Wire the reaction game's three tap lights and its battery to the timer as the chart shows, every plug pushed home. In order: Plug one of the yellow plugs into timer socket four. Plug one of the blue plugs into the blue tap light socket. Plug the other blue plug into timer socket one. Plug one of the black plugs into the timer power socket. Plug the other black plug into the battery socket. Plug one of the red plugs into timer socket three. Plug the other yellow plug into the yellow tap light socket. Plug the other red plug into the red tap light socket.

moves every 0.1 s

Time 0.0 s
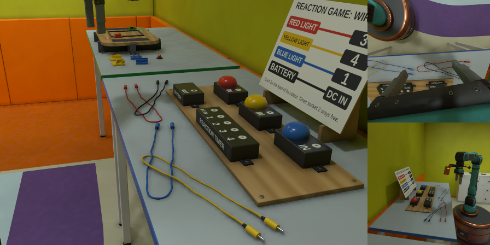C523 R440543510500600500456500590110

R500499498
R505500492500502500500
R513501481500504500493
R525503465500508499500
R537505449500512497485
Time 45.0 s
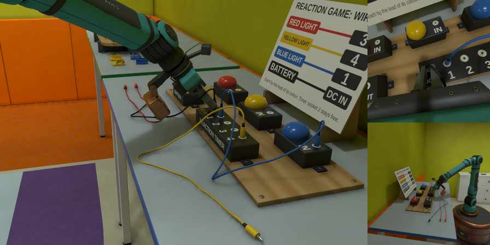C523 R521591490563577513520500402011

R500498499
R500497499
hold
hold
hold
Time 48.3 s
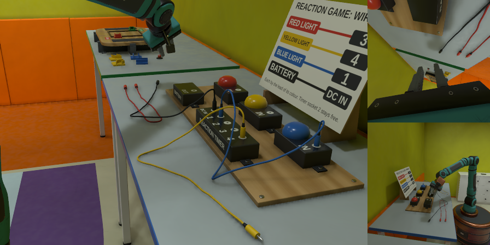C523 R485569563508566575416544470027

R478529567512519540500
R479539564508515535500
R481546560505511529500
R485546547502507520500
R490541532499503512500
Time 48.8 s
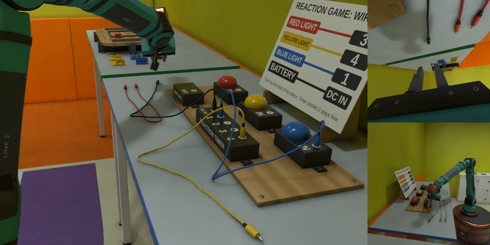C523 R477583587495559581401505491027

R494528517
hold
hold
hold
hold
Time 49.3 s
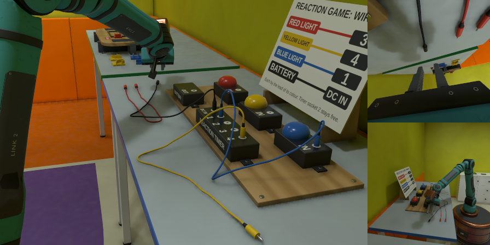C523 R476591592493560580400500492027

R500509500500503500500
R499519502500505500500
R499530504500507500500
R499535505500507500500
R499532505500506500500
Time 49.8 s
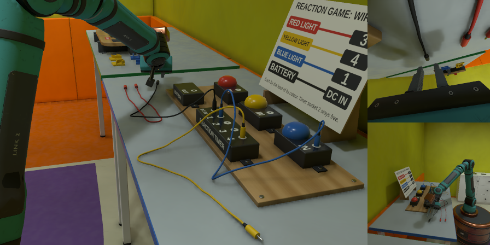C523 R476599593498560580400500498027

R499525504
R499515502
hold
hold
R499500499500500500474
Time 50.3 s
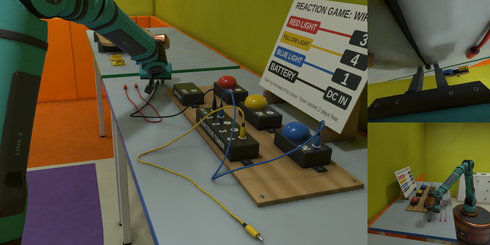C523 R476605594500560580400500501027

hold
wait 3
R499500499
hold
hold
R500487496501499499500
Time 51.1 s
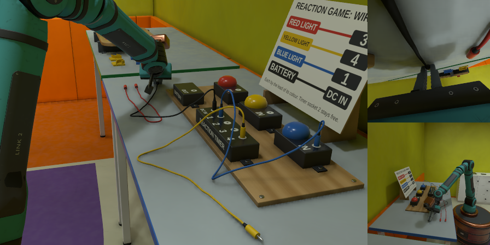C523 R476605594501560580400500501010

R502474492502498496500
R508460483502494489500
R513453473500489481500
R517457466497483473500
R519464463493478467500
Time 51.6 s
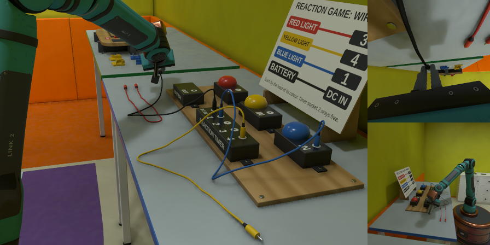C523 R480591587503559581403520489010

R519472463490475464500
R518476464487474463500
R518480463485474463500
R519481463484475463500
R520483462483475463500
